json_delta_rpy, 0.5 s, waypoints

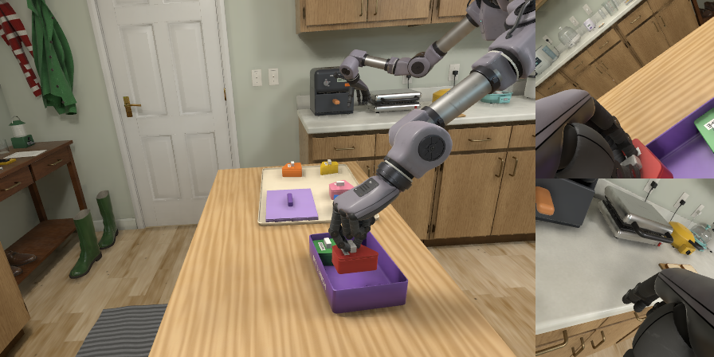R 585 -423 180, 5 -2 -100, -32 -95 0, 96, tips 15 -12 123, 26 105 124, 5 106 125, -16 106 122, -40 102 103. L 274 813 120, 6 4 -100, -82 -56 -7, 6, tips 15 -35 124, 21 -56 125, 5 -56 125, -12 -43 55, -28 -40 51. Base. Camera 130 1376 475, 46 -81 -36, -88 -47 -6

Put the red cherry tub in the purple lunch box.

{"right": {"position": {"x": 0.2, "y": 1.2, "z": -0.3}, "rotation": {"roll": 0.1, "pitch": 0.0, "yaw": 0.0}}, "left": {"position": {"x": 0.2, "y": 1.0, "z": 0.9}, "grip": 0.00, "thumb": {"thumb_x": 3.9, "thumb_y": -26.9, "thumb_z": -11.0}, "index": {"index_x": -1.0, "index_y": 13.0, "index_z": -5.2}, "middle": {"middle_x": 0.0, "middle_y": 12.1, "middle_z": -6.1}, "ring": {"ring_x": 0.2, "ring_y": 0.4, "ring_z": 0.4}, "little": {"little_x": 0.3, "little_y": 0.3, "little_z": 0.8}}, "base": {"forward": -1.6, "left": 27.3, "turn_left": 0.0}}
